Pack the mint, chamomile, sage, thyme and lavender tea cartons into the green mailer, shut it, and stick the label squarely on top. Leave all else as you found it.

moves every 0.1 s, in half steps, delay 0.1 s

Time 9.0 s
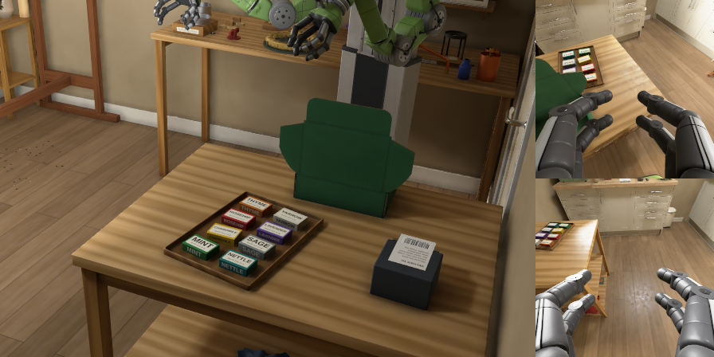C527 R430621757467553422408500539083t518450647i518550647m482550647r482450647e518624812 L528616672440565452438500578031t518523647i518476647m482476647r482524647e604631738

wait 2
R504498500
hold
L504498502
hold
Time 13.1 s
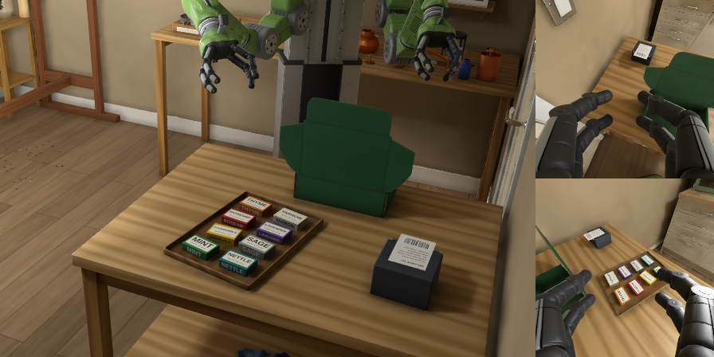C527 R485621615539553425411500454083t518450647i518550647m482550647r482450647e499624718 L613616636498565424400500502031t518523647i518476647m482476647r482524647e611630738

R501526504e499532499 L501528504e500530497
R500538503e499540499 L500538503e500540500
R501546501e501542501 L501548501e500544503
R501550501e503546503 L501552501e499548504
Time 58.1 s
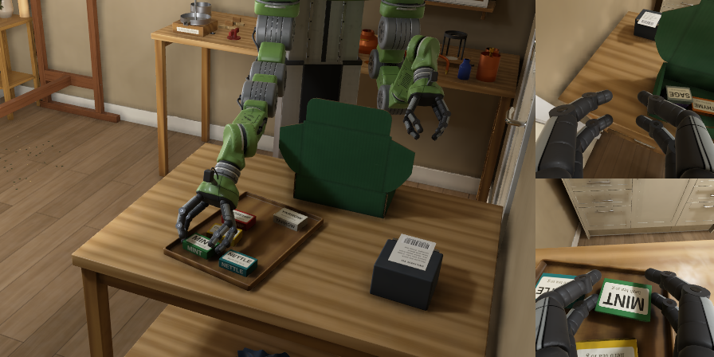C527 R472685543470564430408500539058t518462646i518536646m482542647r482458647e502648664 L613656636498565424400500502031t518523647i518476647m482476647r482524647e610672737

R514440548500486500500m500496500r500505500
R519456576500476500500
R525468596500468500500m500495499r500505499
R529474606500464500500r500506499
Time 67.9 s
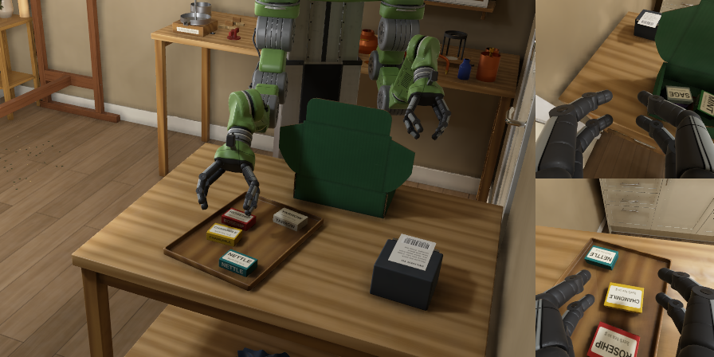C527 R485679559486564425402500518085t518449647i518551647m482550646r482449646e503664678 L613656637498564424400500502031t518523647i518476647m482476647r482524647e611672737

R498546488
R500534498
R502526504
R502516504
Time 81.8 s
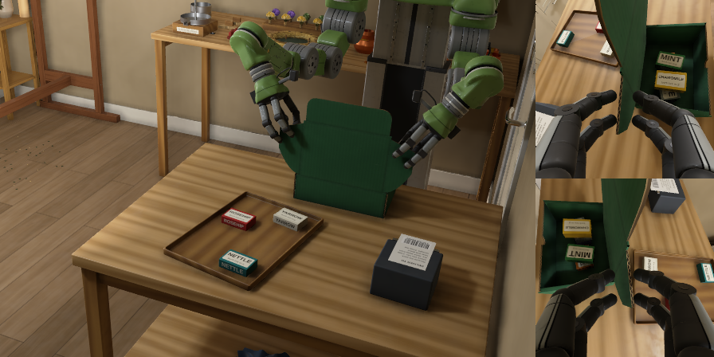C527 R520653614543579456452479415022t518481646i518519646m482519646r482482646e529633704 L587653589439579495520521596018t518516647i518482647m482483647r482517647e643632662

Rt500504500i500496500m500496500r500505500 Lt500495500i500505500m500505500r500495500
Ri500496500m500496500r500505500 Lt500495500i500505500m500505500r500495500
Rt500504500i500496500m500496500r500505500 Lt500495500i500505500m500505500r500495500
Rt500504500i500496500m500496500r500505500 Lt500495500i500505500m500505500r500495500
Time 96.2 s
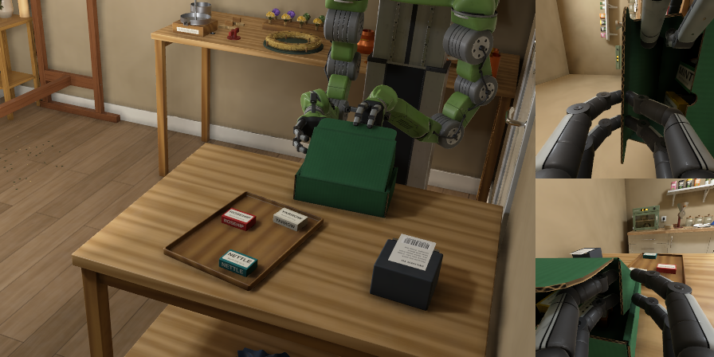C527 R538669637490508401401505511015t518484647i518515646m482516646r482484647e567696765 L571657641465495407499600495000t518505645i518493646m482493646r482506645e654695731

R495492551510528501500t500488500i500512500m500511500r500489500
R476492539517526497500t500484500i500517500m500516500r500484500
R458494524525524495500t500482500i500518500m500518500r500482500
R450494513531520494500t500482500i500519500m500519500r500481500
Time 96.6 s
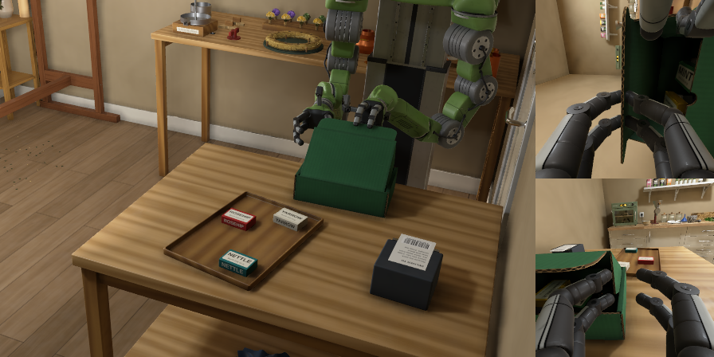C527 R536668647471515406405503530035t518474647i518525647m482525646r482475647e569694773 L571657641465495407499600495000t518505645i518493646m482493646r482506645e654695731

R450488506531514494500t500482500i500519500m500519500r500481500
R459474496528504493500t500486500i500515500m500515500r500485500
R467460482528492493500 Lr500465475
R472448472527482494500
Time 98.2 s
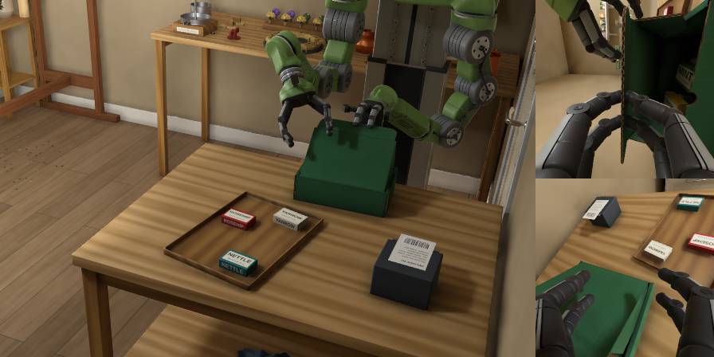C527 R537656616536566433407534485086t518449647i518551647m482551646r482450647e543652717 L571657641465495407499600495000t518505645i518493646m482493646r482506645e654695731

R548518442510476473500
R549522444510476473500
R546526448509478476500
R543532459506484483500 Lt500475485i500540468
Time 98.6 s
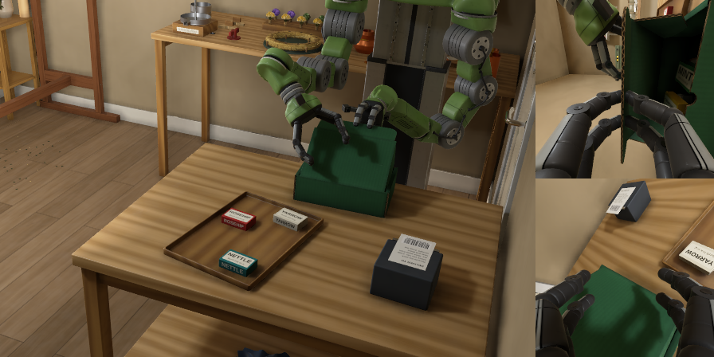C527 R547660604560561448421554472086t518449647i518551647m482551646r482450647e539640704 L571657641465495407499600495000t518505645i518493646m482493646r482506645e654695731

R539544475504492491500
R532550491t500503500i500499500m500498500r500501500
R525540499t500509500i500491500m500490500r500509500
R516526504t500504500i500498500m500497500r500502500
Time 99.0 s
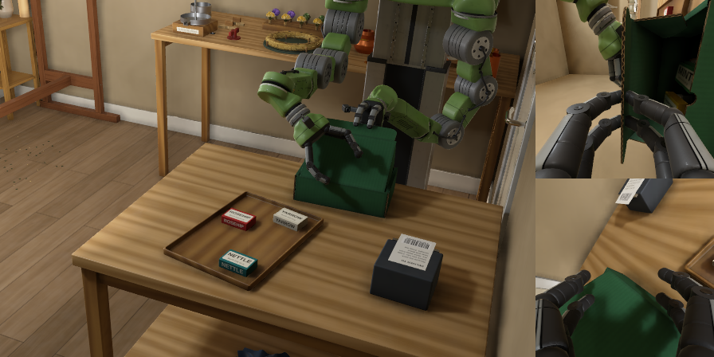C527 R554668599567558453426560469084t518450647i518550647m482550646r482450647e541641701 L571657641465495407499600495000t518505646i518493646m482494646r482506645e654695731

R509512508t500504500i500494500m500494500r500506500
R506502510499500498500t500498500i500501500m500502500r500499500
R504498511r500499500
R503500510m500502500 L500502500498500501500
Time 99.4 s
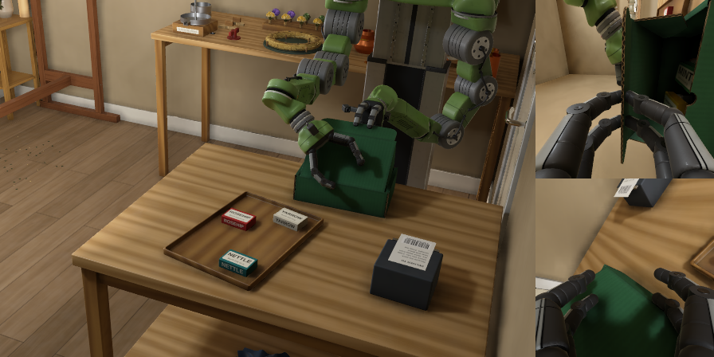C527 R556670601567557453426560469075t518454647i518545647m482546646r482455647e542644702 L571657641465495407499600495000t518505646i518493646m482494646r482506645e654695731

L499508498495500503500
L498514497493500504500
L499518494
L498520492498500501500
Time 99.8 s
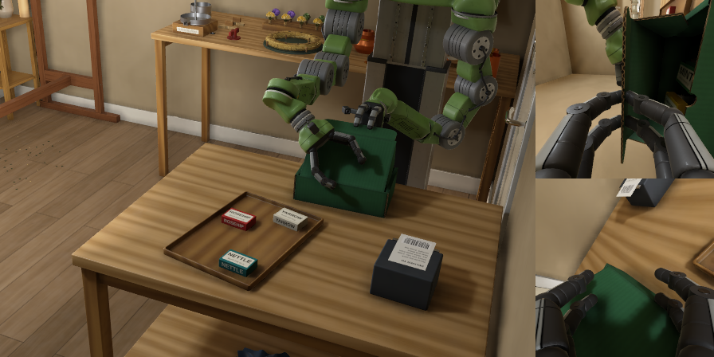C527 R557670601567557452426559468077t518453647i518546647m482549646r482453647e542644702 L571658641465492407497600492000t518505646i518493646m482493646r482506645e655696732

Rm500497501 L497522490
R502504503501502502500m500496501 L497524490500498500500
Rm500495501 L496524489
R502504503503500501500m500494501 L496524489506500499500t500486493i500522487m500521489r500481490
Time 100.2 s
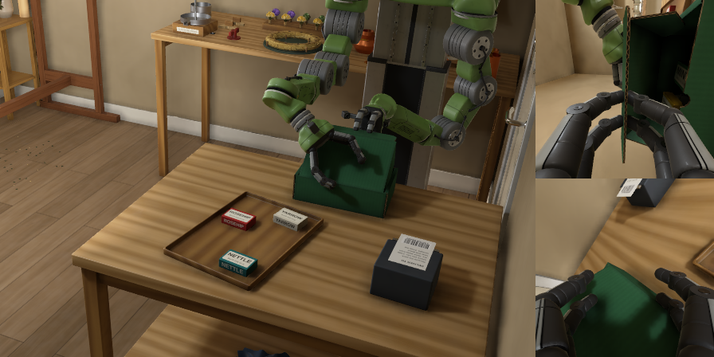C527 R557670601567557452426559467077t518453647i518546647m482551646r482453647e542645703 L571661640465490407497599490000t518506646i518494645m482494645r482506646e656697732

Rm500493501 L497524490511500496500t500499500i500500501m500500501r500499500
Rm500492501 L496526493515498494500t500500499i500499501m500499501r500500499
R502504503503502501500m500491500 L497526495519500493500t500500499i500498501m500498501r500500499
R502504503501500502500m500491500 L497524495524500493500t500500498i500499500m500499500r500500498
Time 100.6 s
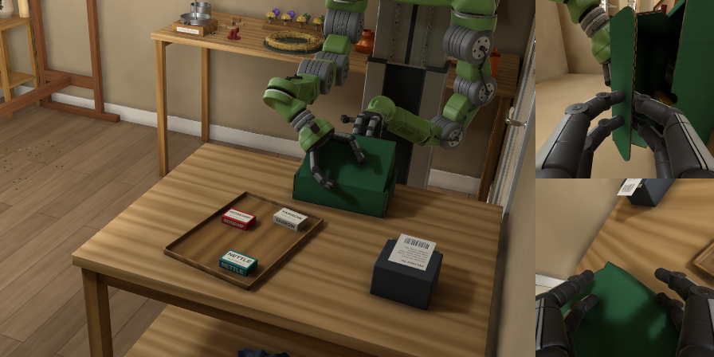C527 R557670601567558453426558467077t518453647i518546647m482551647r482453647e542644702 L571665639465496406499600496001t518509648i518492646m482492646r482509648e655696732

R503502505501500502500m500491500 L498520492529500490500t500499498i500500499m500500499r500500498
R503502505501500502500 L498518492534500487500t500505498i500495499m500495499r500507499
R505502504501500502500m500491500 L495516491538500485500t500506498i500492499m500493499r500508498
R505502504501500502500m500490500 L495512491540502486500t500506498i500493500m500494500r500507498
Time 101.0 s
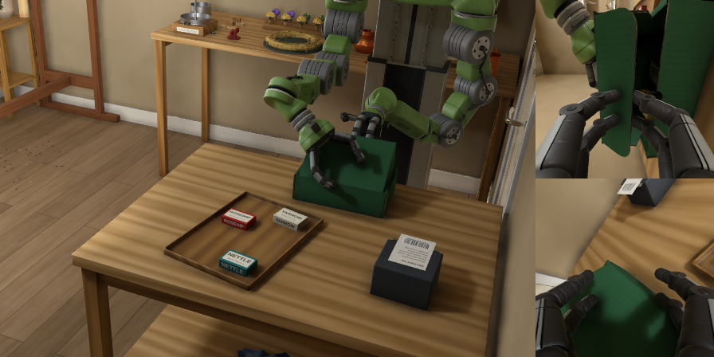C527 R557670602566559453425556465077t518453647i518546647m482549647r482453647e542644702 L571668639466515407505599514014t518515647i518485646m482485647r482515648e653693730

R505502504501500502500m500490500 L496504493540502486500i500495500m500496500
R505502504501498502500 L498500497538500485500t500497501i500502501m500502501r500498501
R505500504501498502500m500491500 L498498497534500487500t500497501r500498501
R505500504501500502500 L498498497527502491500t500497501r500497501
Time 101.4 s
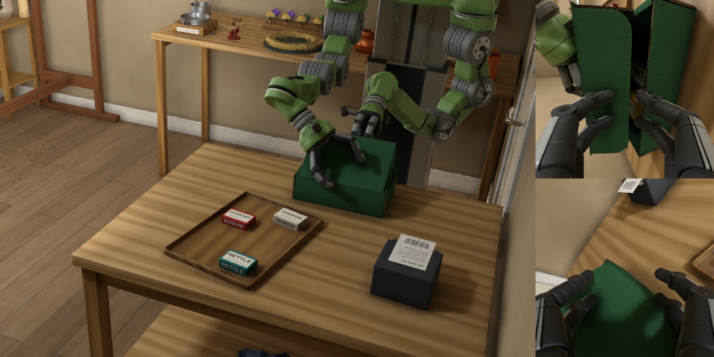C527 R557671602565560454424554463077t518453647i518546647m482548646r482453647e543644702 L570670637470545416516589542023t518519646i518480646m482480646r482520646e642685723

R505502504501500502500m500490500 L499496494518502494500t500495500i500505500m500504500r500495500
L499496494510500497500t500495500i500505500m500504500r500495500
R505500504500500500500 L499496494t500495500i500504500m500504501r500495500
L498496492503500498500t500495500i500504501m500503501r500495500
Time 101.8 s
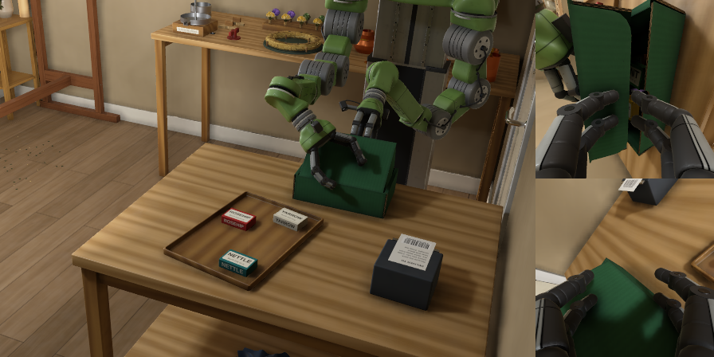C527 R557671602565561454424553463077t518453647i518546647m482547646r482453647e543645702 L570670637471555422519584551013t518514647i518486646m482485646r482516647e639682720

R505500504501500502500 L498496492t500495500i500503501m500503501r500495500
L498496492503502501500t500495500i500503501m500503501r500495500
L498496492503502501500t500495500i500504501m500503501r500495500
L499496494502500499500t500496500i500503501m500502501r500495500
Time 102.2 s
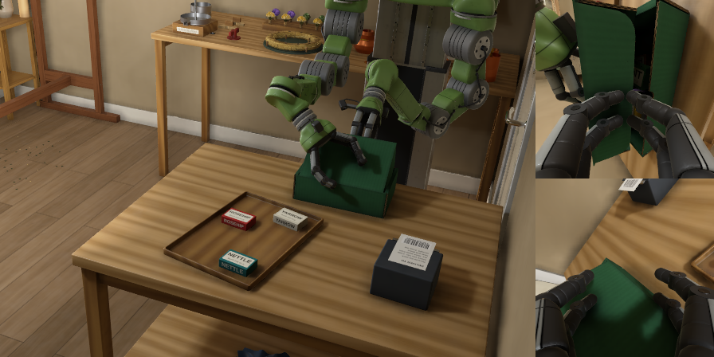C527 R557671602564561454424552462077t518453647i518546647m482547647r482453647e543645703 L569669635471556423520583553000t518508647i518492646m482491645r482510647e637681719

Rm500492500 Li500503501m500502501r500495500
Lt500496499i500503499m500501500r500496499
Lt500494498i500505498m500504499r500493497
Li500506497m500504498
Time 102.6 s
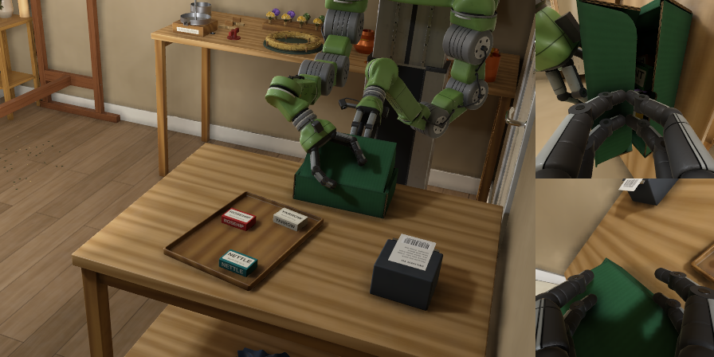C527 R557671602565561454424552462077t518453647i518546647m482547647r482453647e543645703 L569668635471557423520582553000t518507648i518495647m482494646r482507647e637680718

R506502506497496506500 L501508502t500494497
R509506508491492517500 L501520506498500501500
R511510512490490522500i500501500m500493500 L503526510497500502500t500495497i500505498
R510514513492490518500m500495500r500499500 L504524511493500504500i500504498
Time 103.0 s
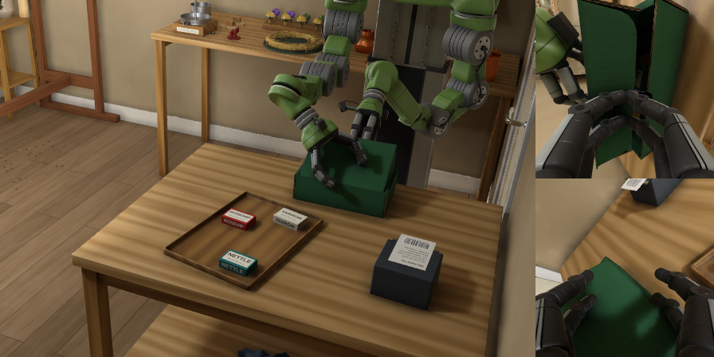C527 R558671603561564453421543456077t518453647i518547647m482545647r482453647e545646704 L569672636471556422520583552000t518507647i518495646m482495645r482507647e639682720

R508518509495492515500t500499500m500496500 L504518507m500503499r500494497
R504520507497494511500i500501500m500498500r500499500 L502510503496500500500t500495498r500495497
R504520507m500499500 L501502502m500502499
R504520507499496505500m500500499 Lt500496498i500503499
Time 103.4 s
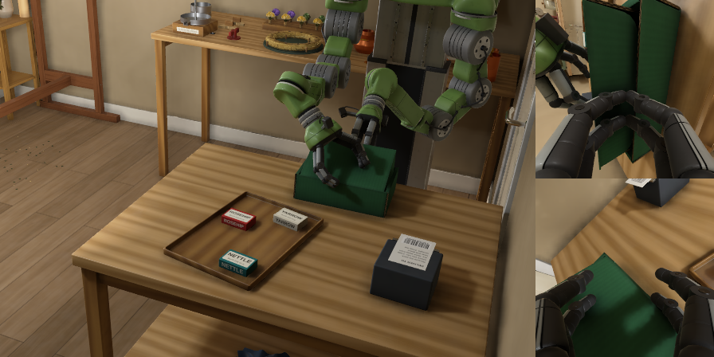C527 R558672603559566453420537453079t518452647i518547647m482543647r482451646e546648704 L570675637471553421519585550000t518507647i518495646m482496645r482508647e641684722

R504520507m500501500 L501498502
R504520507499496505500m500502500 Li500502499
R504522507i500501500m500503500 L508494509t500496498m500501500
R504524507501496506500 L522486526i500501499r500495498
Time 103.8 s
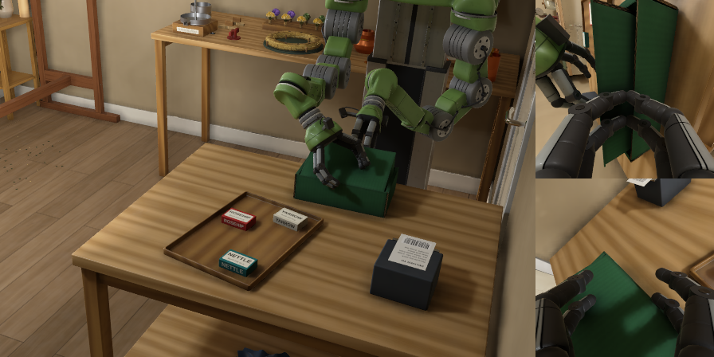C527 R559673604559566453420536451079t518452647i518548647m482545647r482452646e546648704 L570675638471553421519585550000t518508647i518496646m482496645r482508647e642685722

R503520505m500502500 L545476518499502503500m500500499
R502512503498496504500m500502500r500501501 L572468484498502501500
R503514505 L586464457498502501500t500497498m500502499
R502514503r500502501 L584464445498502501500
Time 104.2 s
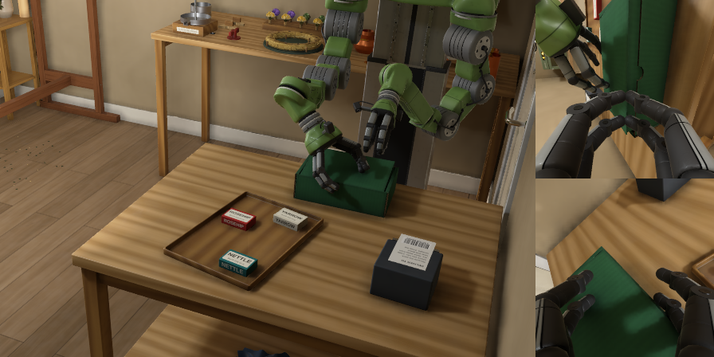C527 R559676604559567454421535450080t518452647i518548647m482548647r482450646e546649704 L582669637469552420519585549000t518507647i518494646m482494645r482507646e647685725

R502514503 L572470437t500499499i500501499m500501500r500498499
R502512503499500503500 L557474428496500500500t500507500i500493500m500494500r500505500
R497498502 L539482415496502500500t500514500i500485501m500486501r500513500
R486472504501500502500r500503501e491486492 L520488407t500516500i500483501m500485501r500515500
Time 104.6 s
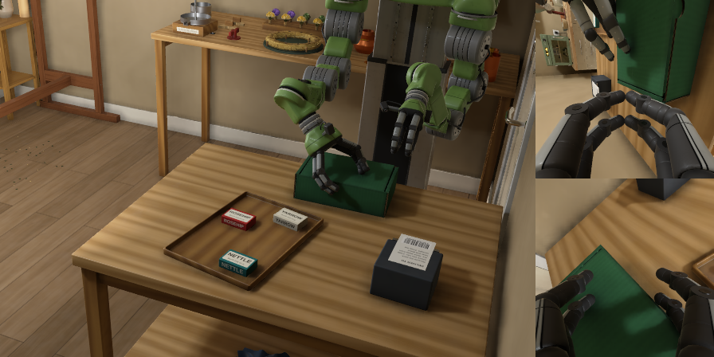C527 R558677604558567454421534450080t518452647i518548647m482549646r482451647e546650705 L596663620468551420519586547008t518513646i518489646m482489646r482511646e649683718

R475454505498498501500t500504500i500495500r500505500 L506492399498500501500t500510501i500488501r500512501
R473452509497492502500 L497494395t500504500i500495500
R473464513493484504500r500503499 L495494395497502502500m500498500r500502500
R473476518488476507500t500502500i500495500r500504500 L493496396t500499500
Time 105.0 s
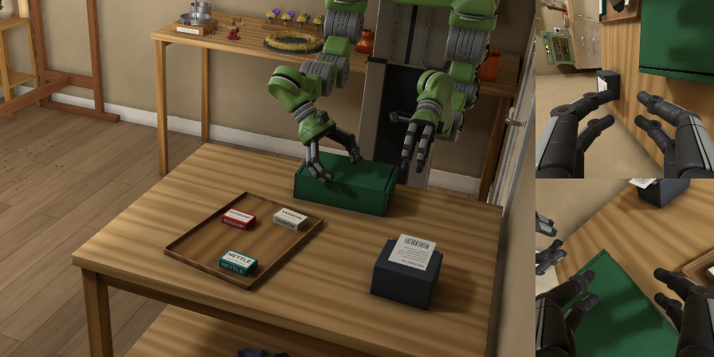C527 R554668605559567456423532446073t518455647i518544647m482549646r482455647e544646704 L597662600467550420519587546029t518523646i518478647m482478647r482522647e646679706

R474484522485472506500t500502500i500495500r500505500 L495496395
R474486522483472507500t500504500i500495500r500505500 L492496394497502502500i500501500
R474488522484472509500t500504500i500495500r500505500 L492496394m500501500r500499500
R475486524484470509500t500505500i500495500r500505500 L492496394496502500500t500499500
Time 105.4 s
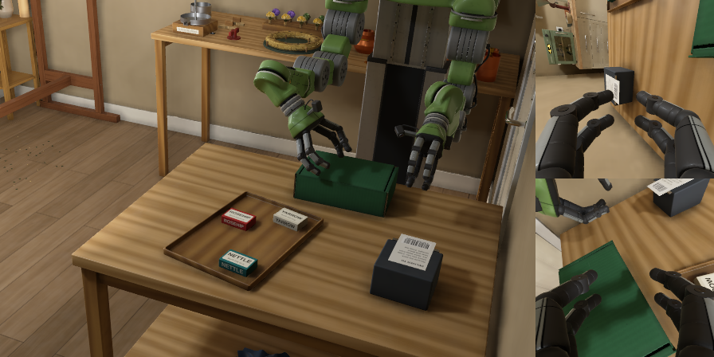C527 R548665609564566460434521428065t518459647i518539647m482549646r482460647e539642703 L596662576465549420519587545028t518522647i518478646m482478647r482522646e642672690

R475486524484470509500t500505500i500495500r500505500 L492496394
R474488522484472509500t500505500i500495500r500505500 L494496393
R475488521486472508500t500505500i500495500r500505500 L493496421498502501500
R475486524486470508500t500505500i500495500r500505500 L496496465
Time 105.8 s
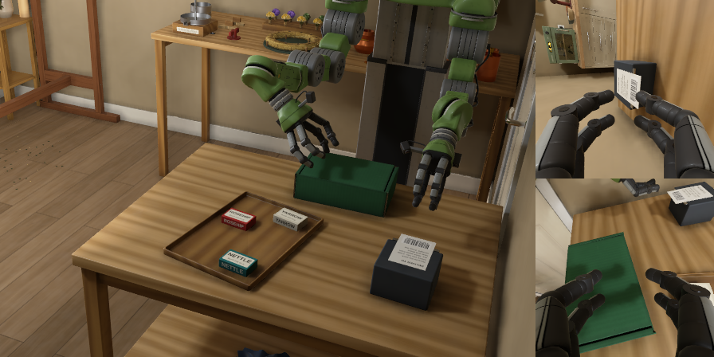C527 R542663614567566467450507414053t518464647i518534647m482549646r482465647e535638703 L594661552464548420520588544026t518521647i518479646m482479646r482521646e640660673

R481488520488478507500t500505500i500495500r500505500 L498498497498500501500
R494492513493490504500t500506500i500495500r500505500
Rt500506500i500495500r500506500
Rt500506500i500494500r500506500
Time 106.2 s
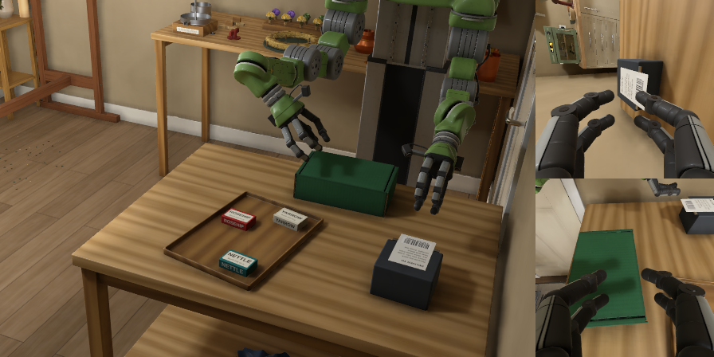C527 R539661617569567471462499408041t518471647i518528647m482549646r482471647e532634702 L594661550464547419519588543026t518521647i518479646m482479646r482521646e639657670

Rt500506500i500494500r500506500
Rt500506500i500494500r500506500
Rt500506500i500494500r500506500 L499498503
Rt500506500i500494500r500506500 L498498501
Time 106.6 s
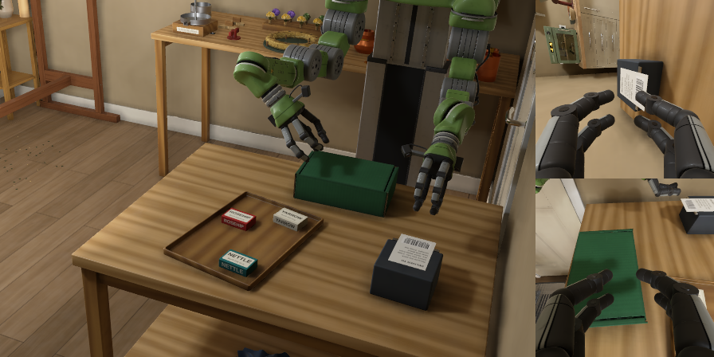C527 R539661617569567471462500408027t518478647i518522647m482549646r482477647e532634702 L594661550464547419519588543026t518521647i518479646m482479646r482521646e639657670

Rt500506500i500494500r500506500 L498500501
Rt500506500i500494500r500506500
Rt500506500i500494500r500506500
Rt500506500i500494500r500506500
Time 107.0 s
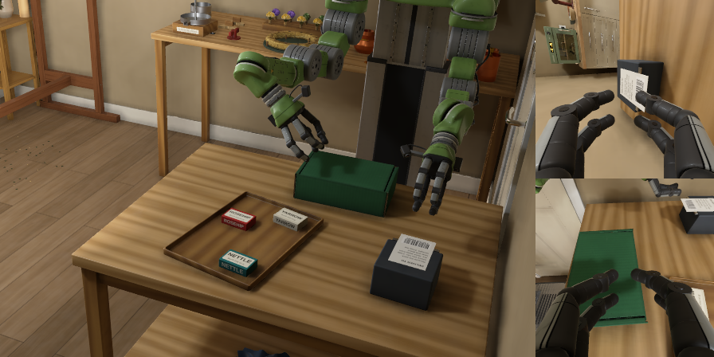C527 R539661617569567471462500408013t518486647i518515647m482549646r482484647e532634702 L593661550464547419519588543026t518521647i518479646m482479646r482521646e639657670

Rt500506500i500494500r500506500
Rt500506500i500494500r500506500
Rt500506499i500494499r500506499
Rt500502499i500497499m500499500r500504499
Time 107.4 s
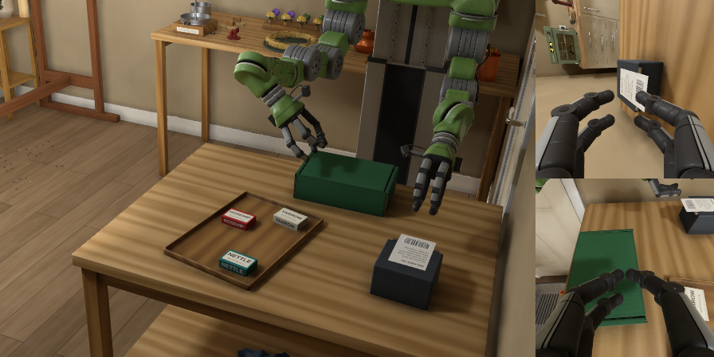C527 R539661617569567471462500408000t518494647i518508647m482549646r482492647e532634702 L593661550464547419519588543026t518521647i518479646m482479646r482521646e639657670

Rt500507497i500489495m500487500r500511495
Rt500502500i500497500m500498500r500501500
Ri500497500m500495500r500501501
Rm500495500
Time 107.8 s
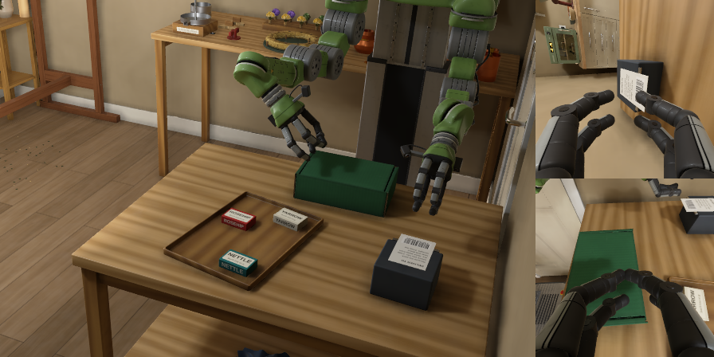C527 R539661617569567471462500408000t518494647i518507647m482543647r482497645e532634702 L593661550464547419519588543026t518521647i518479646m482479646r482521646e639657670

Rm500495500
R503500505m500495500 L501500502
R527504519499502498500m500495500 L498526497487500505500
R559510535500504496500m500495500 L496558489474502511500
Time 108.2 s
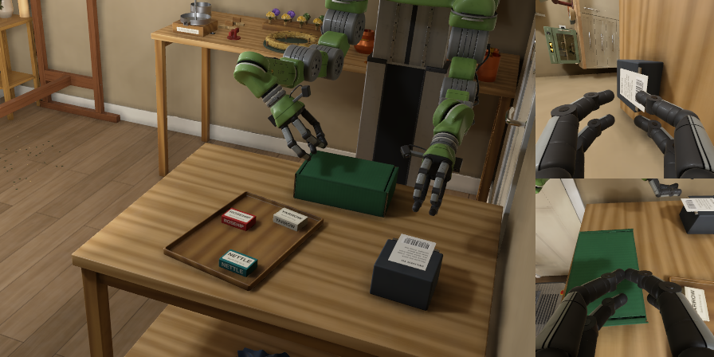C527 R539661617569567471461500408000t518494648i518507648m482538647r482496647e532634702 L593661549464546419519589542026t518521647i518479646m482479646r482521646e639657670

R580514546499504494500m500495500 L495574484469502514500
R583514547497504495500m500495500e547574545 L496566481469500514500e505536509
R583516547499502494500m500495500 L493546481476500511500
R580516546499502494500m500495500 L491522480485500506500
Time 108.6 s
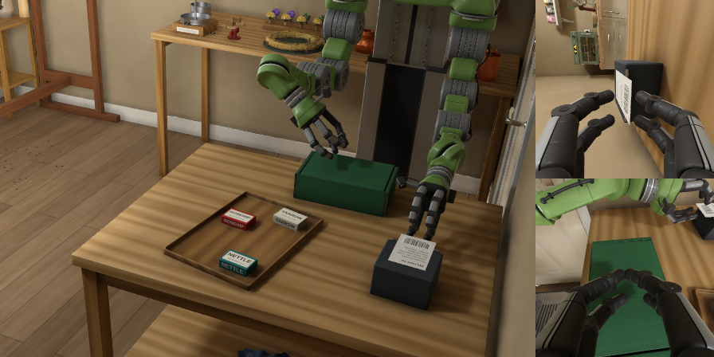C527 R556665626569564467458499409000t518494648i518507648m482532647r482496647e541649712 L592676545460525412511597522026t518521647i518479646m482479646r482521646e641668674

R559518535499502494500m500495500 L490508478490500503500
R533520520m500495500 L490502478493500504500t500499500i500501500m500501500r500499500
R515522510m500495500 L493502483t500495500i500505500m500505500r500496500
R505522504m500495500e502504499 L497500495e495504491
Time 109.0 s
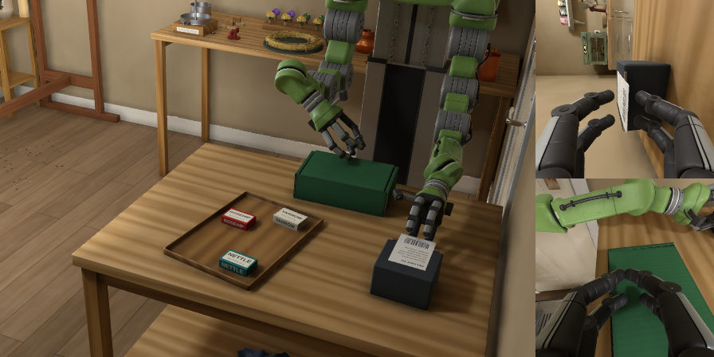C527 R566669632571562466456500410000t518494648i518507648m482527647r482496647e548659720 L589677540459517411507598516025t518520647i518479646m482479646r482521646e639667670

R501522502m500495500 Lt500495500i500505500m500505500r500496500
R499522503m500495500 Lt500495500i500505500m500505500r500496500
R499516503m500495500 Lt500495500i500505500m500505500r500496500
Rm500495500 Lt500495500i500505500m500505500r500496500
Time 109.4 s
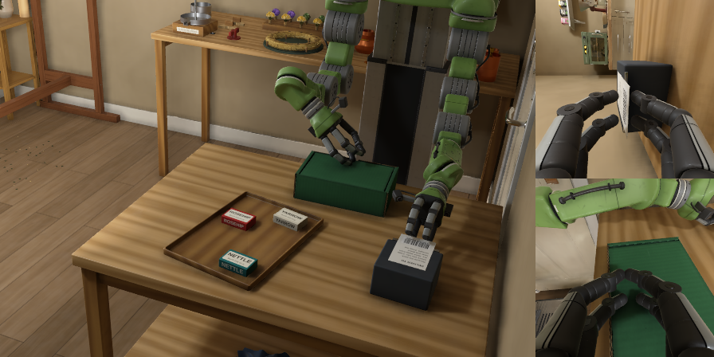C527 R566673632571561466457500410000t518494648i518507648m482522647r482496647e549660721 L589677539459517411507598516013t518514647i518485646m482485647r482516646e639668669

R498490501m500494500 Lt500495500i500505500m500505500r500496500
R492470498 Lt500495500i500505500m500505500r500496500
R468458484501498502500m500494500 Lt500495500i500505500m500505500r500496500
R439466471503496505500m500494500 Lt500496500i500505500m500505500r500495500
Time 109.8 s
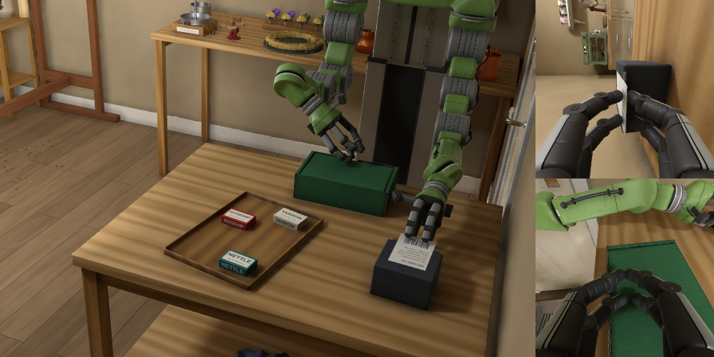C527 R565669631571562466457500410000t518494648i518507648m482517647r482496647e548659720 L589678539459518411507598516001t518508647i518491647m482491647r482511646e639668669

R424472461503494505500m500494500 Li500505500m500504500r500495500
R419476456501494506500m500494500 L499498503i500500499m500501499r500495500
R418476457501496506500m500494500 L500486504i500504498m500503498r500498499
R420476458501496506500m500494500e449428444 L502468508t500493496i500510495m500510495r500493496
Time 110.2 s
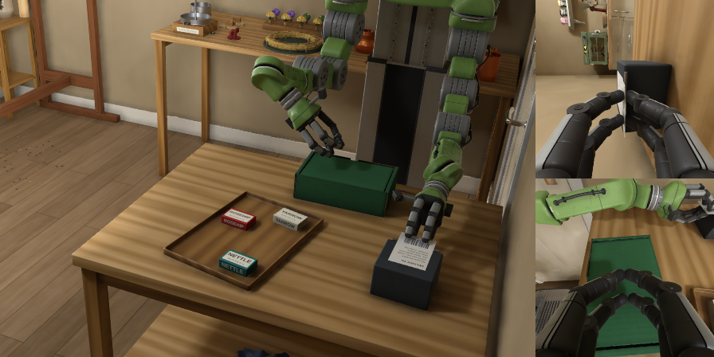C527 R548664622571565471462501408000t518494648i518507648m482511647r482496647e539644709 L589677540459518411507598516000t518507647i518492647m482492647r482507647e639668670

R447482475m500496499 L504450511503500498500t500489494i500516493m500517492r500487493
R481490495498500504500t500505498i500493497m500495497r500505498 L505438516507500496500t500487493i500517492m500517492r500484492
L501438525511500496500t500488494
Rm500496498 L496446537513500495500m500515493
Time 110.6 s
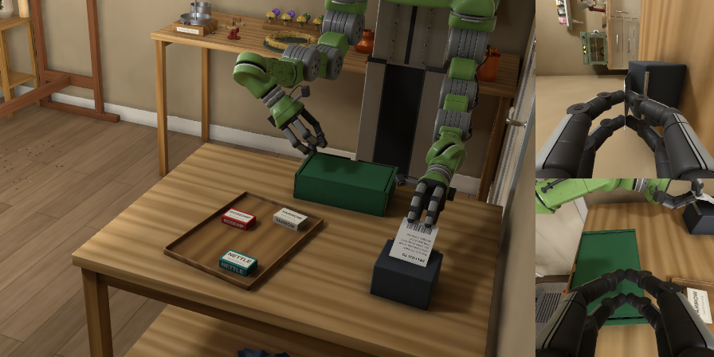C527 R539661617569567473463500407000t518495647i518507647m482508647r482495647e532634702 L590665543459523412510597521000t518505646i518494646m482495646r482507646e639665671

R501500502i500493497 L488466560509498495500m500514493
Rr500505498 L478484582505498497500
L472496595503498498500
L472498599502496499500
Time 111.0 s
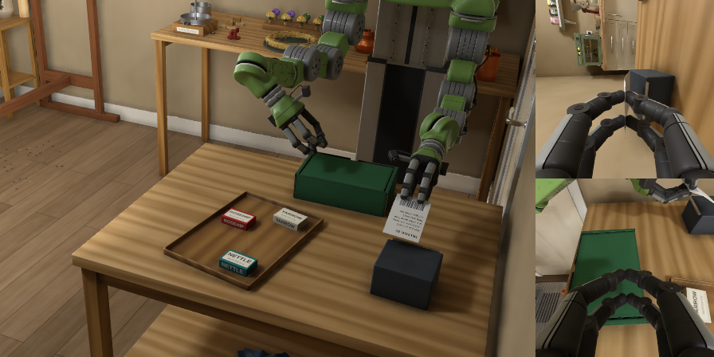C527 R539661617569567473463500407000t518495647i518507647m482509647r482496647e532634702 L587661556461528412512596526000t518505646i518494646m482496646r482507646e638667677

Rt500504498i500494497 L470500600
L470500600500498500500
L469500599500498500500
Rt500504498m500495498 L469500599500498500500
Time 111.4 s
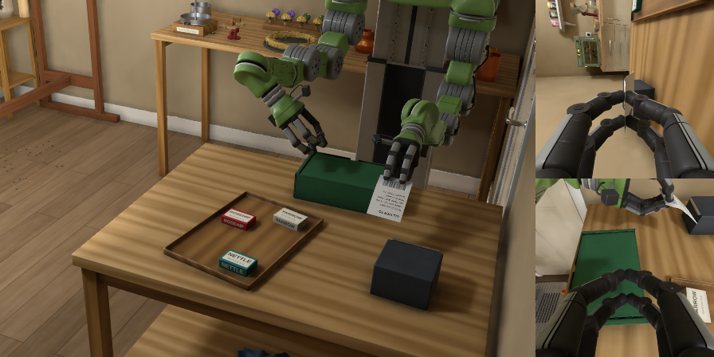C527 R539661617569567472463500407000t518495647i518507647m482509647r482496647e532634702 L580661577463529412511596526000t518505646i518494646m482496646r482507646e638676692

L470500600502498499500
L470500600502498499500
Rt500503498 L469500599500496500500
L469500601
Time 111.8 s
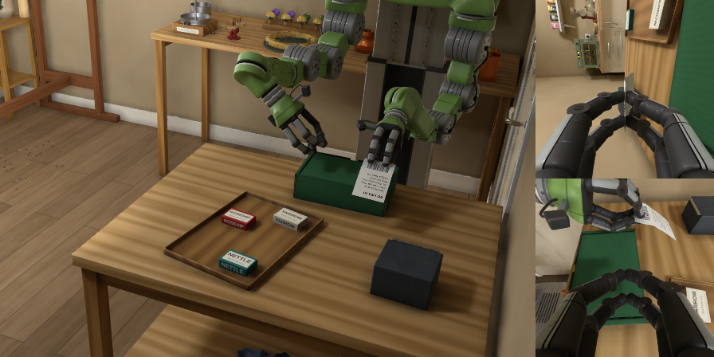C527 R539661617569567472463500407000t518494647i518507647m482509647r482496647e532634702 L573661601466529411511596527000t518505646i518494646m482496646r482507646e638682708

L469500601503498501500
L470500600503498501500
Ri500495498 L469500599502498499500
Rt500503498 L470500596
